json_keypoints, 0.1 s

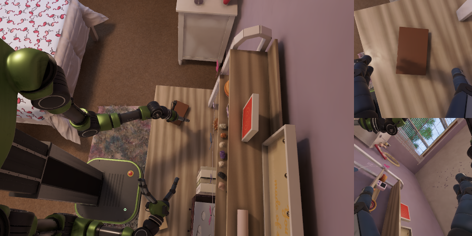R 459 -3 455, -7 98 20, -77 -18 62, 126, tips 0 -90 136, 12 89 138, -12 88 137. L 477 431 90, 15 40 -91, 93 -35 0, 126, tips 0 88 137, 12 -87 139, -12 -87 138. Camera 540 -133 1539, -3 35 -94, 100 9 0
{"right": {"points": [467.3, -120.1, 431.6, 514.5, 10.4, 410.0, 402.7, -16.1, 500.3], "thumb": [0.0, -89.6, 136.1], "index": [11.5, 88.6, 137.8], "middle": [-11.5, 88.1, 137.4]}, "left": {"points": [459.6, 383.8, 198.6, 545.4, 405.4, 89.5, 408.9, 457.2, 90.1], "thumb": [0.0, 88.2, 137.3], "index": [11.5, -87.1, 138.7], "middle": [-11.5, -87.3, 138.4]}}

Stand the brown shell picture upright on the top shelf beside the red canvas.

{"right": {"points": [467.2, -120.2, 431.5, 514.3, 10.4, 410.1, 402.5, -16.2, 500.3], "thumb": [0.0, -90.3, 136.3], "index": [11.5, 88.7, 137.7], "middle": [-11.5, 88.2, 137.3]}, "left": {"points": [461.6, 389.8, 183.1, 547.0, 412.5, 73.9, 409.8, 462.7, 74.8], "thumb": [0.0, 88.3, 137.3], "index": [11.5, -86.3, 137.9], "middle": [-11.5, -87.2, 138.5]}}
